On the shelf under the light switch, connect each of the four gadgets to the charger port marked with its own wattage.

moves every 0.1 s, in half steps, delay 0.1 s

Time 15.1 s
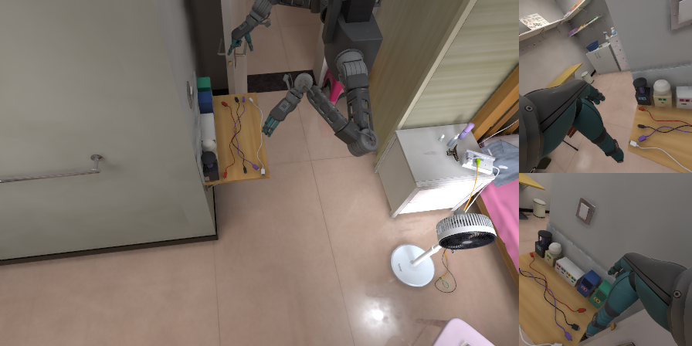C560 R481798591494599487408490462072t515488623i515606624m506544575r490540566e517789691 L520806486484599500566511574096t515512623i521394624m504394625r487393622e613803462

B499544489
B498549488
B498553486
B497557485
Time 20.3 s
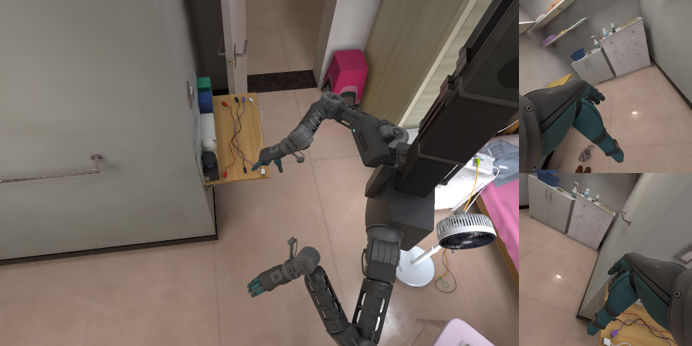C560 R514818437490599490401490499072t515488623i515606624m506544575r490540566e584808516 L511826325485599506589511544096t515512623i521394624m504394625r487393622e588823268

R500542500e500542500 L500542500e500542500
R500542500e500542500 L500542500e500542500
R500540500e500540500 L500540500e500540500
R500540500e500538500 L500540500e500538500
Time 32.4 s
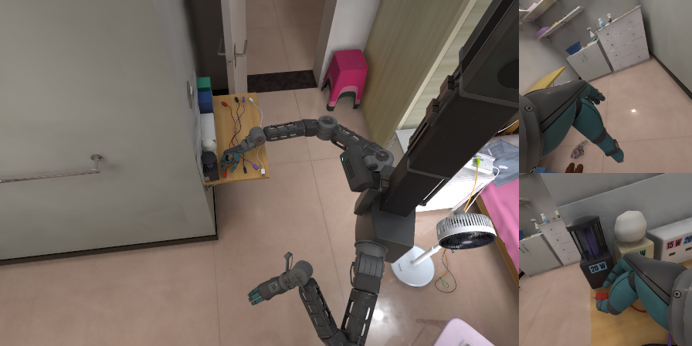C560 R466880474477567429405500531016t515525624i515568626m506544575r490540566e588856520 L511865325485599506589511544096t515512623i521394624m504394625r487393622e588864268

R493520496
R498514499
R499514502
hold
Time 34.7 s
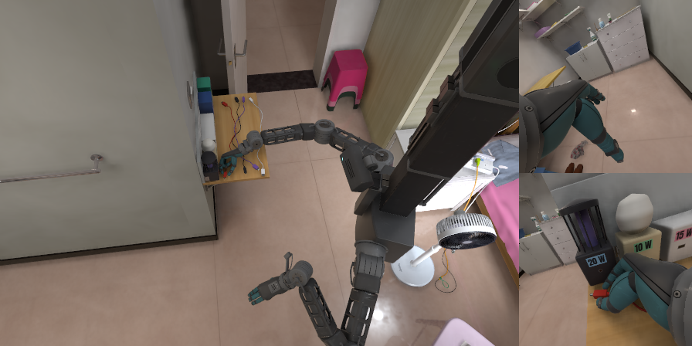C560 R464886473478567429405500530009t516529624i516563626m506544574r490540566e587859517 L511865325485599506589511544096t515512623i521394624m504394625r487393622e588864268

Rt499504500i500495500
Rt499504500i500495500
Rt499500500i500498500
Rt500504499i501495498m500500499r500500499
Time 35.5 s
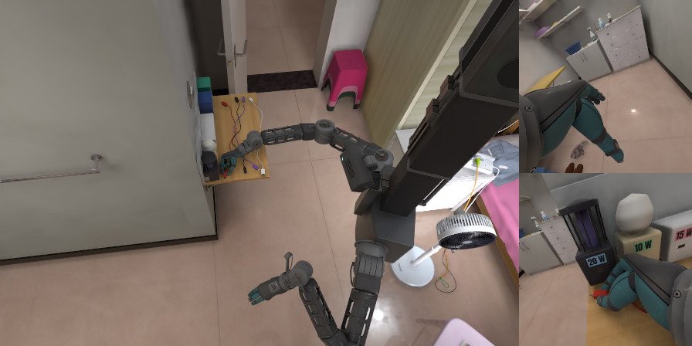C560 R464886473478567429405500530004t516532624i516558625m506544572r490540563e587859517 L511865325485599506589511544096t515512623i521394624m504394625r487393622e588864268

Rm500500497
Ri501496499m500500497r500501498
R504496499500502500500
R510490501
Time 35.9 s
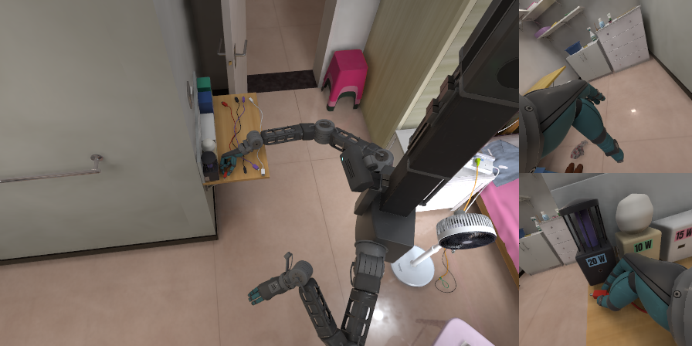C560 R464886473478567429405500530004t516532624i516558625m506544568r490541560e587859517 L511865326485599506589511544096t515512623i521394624m504394625r487393622e588864268

R522486503500508500500
R536488506500516500500
R542490506500526500500
R539490504500532500500
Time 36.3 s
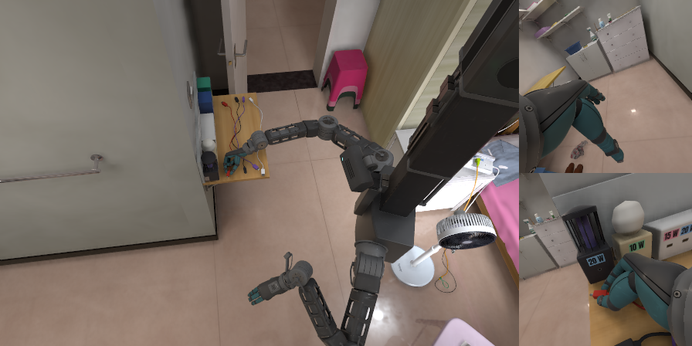C560 R469883474472567431407500537004t515532624i516558626m506544568r490541560e591857522 L511865325485599506589511544096t515512623i521394624m504394625r487393622e588864268

R527486501500536500500
R518486497498538499500
R511482497497540501500
R511484499499540502500e495502496
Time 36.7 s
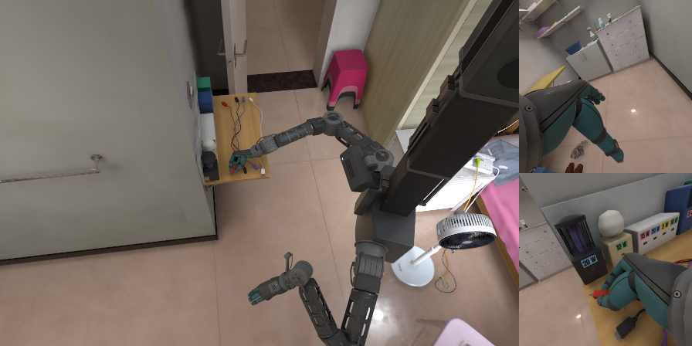C560 R474881474456567440419500559004t515532624i516558626m506544568r490541560e597855527 L511865325485599506589511544096t515512623i521394624m504394625r487393622e588864268

R511484499499540502500e490502492
R509486499500540500500e485500489
R505488497498538499500t501505498i500495498m500500499e477502482
R503488497499538502500r500500499e473500478
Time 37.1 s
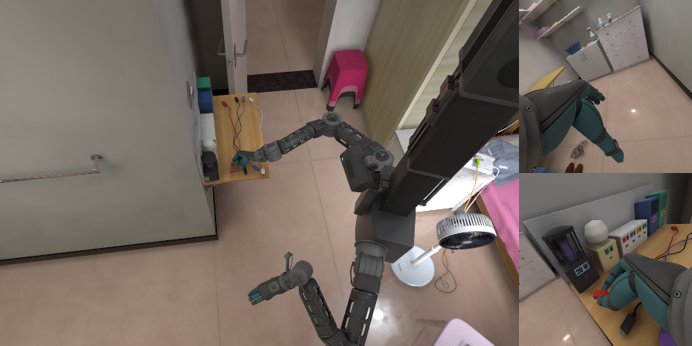C560 R475878475441566454439500579004t515532624i516558626m506544568r490541560e595855526 L511866326485599506589511544096t515512623i521394624m504394625r487393622e588864268

R503490497499538502500t501504499i500496499
R503492499500540500500
R501496498498540499500
R497498497500538500500t501505499i501495499
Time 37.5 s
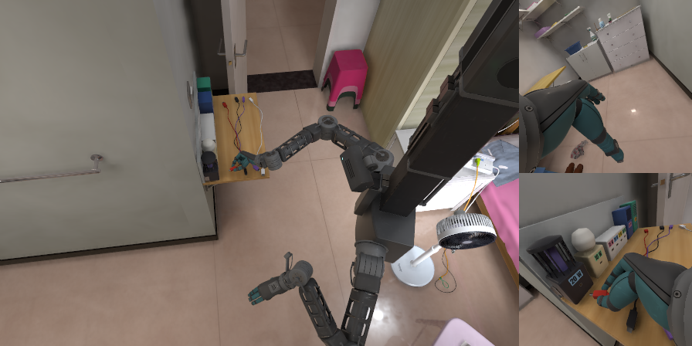C560 R475876475430566472463500593004t516532624i516559626m506544567r490541559e590856521 L511865326485599506589511544096t515512623i521394624m504394625r487393622e588864268

R491500497500538500500t501504499
R484500497500538500500e456496449
R478502497499534502500e455496445
R468502494500526500500e461494447
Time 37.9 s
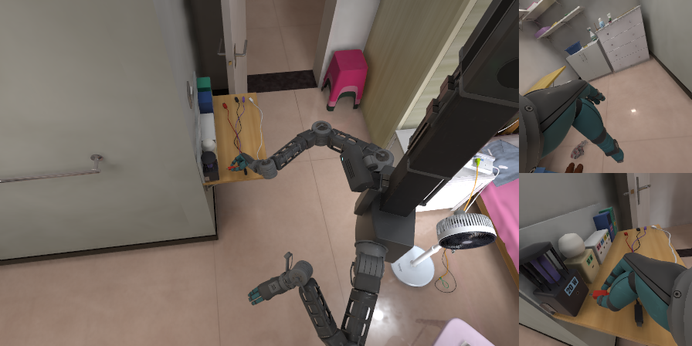C560 R473876475425565491489501599004t516532624i516558626m506544567r490541559e582856513 L511866326485599506589511544096t515512623i521394624m504394625r487393622e588864268

R466504495500516500500e467496453
R472504497500508500500e477494467
R482504498e491496484
R492500499e496502492
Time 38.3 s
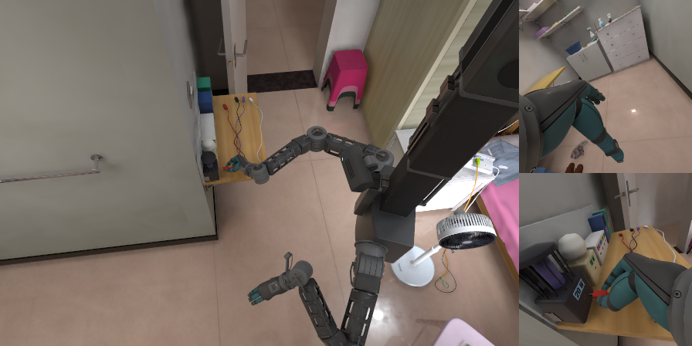C560 R467877475424565498499501600004t516532624i516558626m506544567r490541559e575855503 L511865325485599506589511544096t515512623i521394624m504394625r487393622e588864268

Re499502497
hold
hold
hold
R499500497499498497500
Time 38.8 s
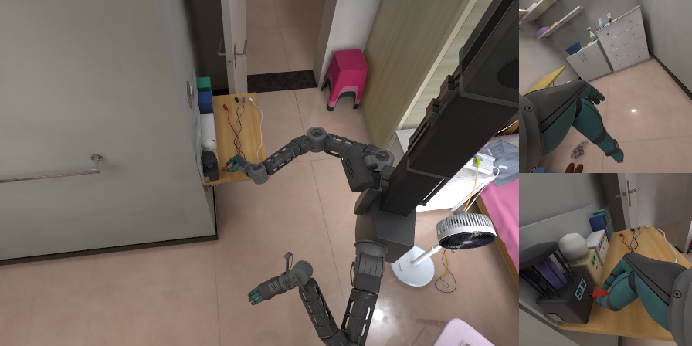C560 R466877475424565498499501600004t516532624i516558626m506544567r490541559e575855502 L511865325485599506589511544096t515512623i521394624m504394625r487393622e588864268

R496498494497498497500
R492498493
R491500497
R491504501
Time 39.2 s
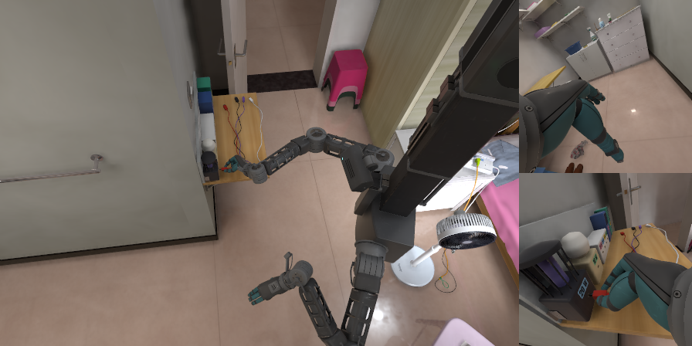C560 R465877474425566497498503600004t516532624i516558626m506544567r490541559e574855502 L511865326485599506589511544096t515512623i521394624m504394625r487393622e588864268

R493504502
R495506503
R495506503
hold
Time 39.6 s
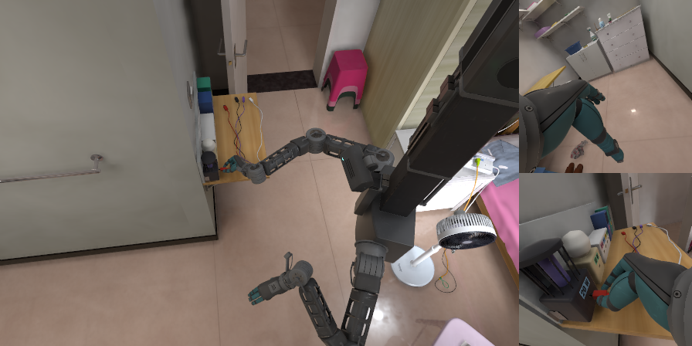C560 R464877474425566497498503600004t516532624i516558626m506544567r490541559e574855501 L511865326485599506589511544096t515512623i521394624m504394625r487393622e588864268

hold
hold
R496498499
R495498496
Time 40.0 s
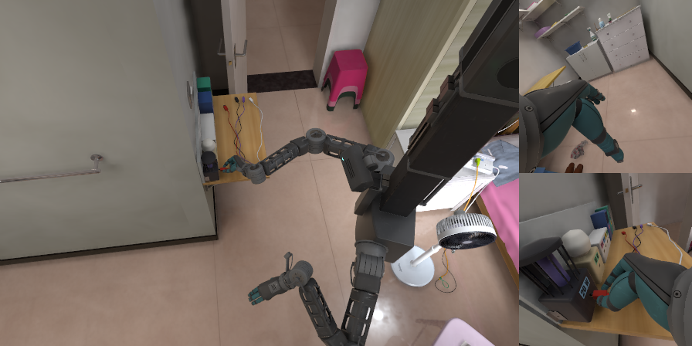C560 R463878474425566497498503600004t516532624i516558626m506544567r490541559e574855500 L511865326485599506589511544096t515512623i521394624m504394625r487393622e588864268

R495498496
Rt502506499i501495498
Rt501504499i500496498
Rt501505498i500495498
